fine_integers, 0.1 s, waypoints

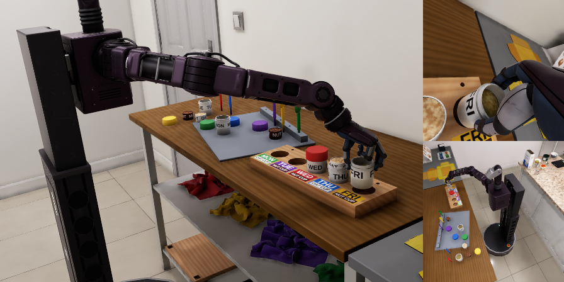R 474 -647 97, 1 -3 -100, 72 -69 3, 46, tips 12 9 105, 19 67 105, 6 67 105, -8 36 47, -18 35 43. Base. Camera -275 -1372 549, 42 84 -34, 88 -47 -9
47439,-64696,9735,28580,12196,-86,4617,1225,860,10451,1944,6731,10518,573,6742,10512,-818,3581,4726,-1819,3474,4281,0,0,0

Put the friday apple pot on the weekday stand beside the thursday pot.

47449,-64756,9729,28580,12194,-89,3209,1335,2475,10318,1824,5938,10424,602,5856,10323,-824,3595,4704,-1793,3476,4279,13,-8,1
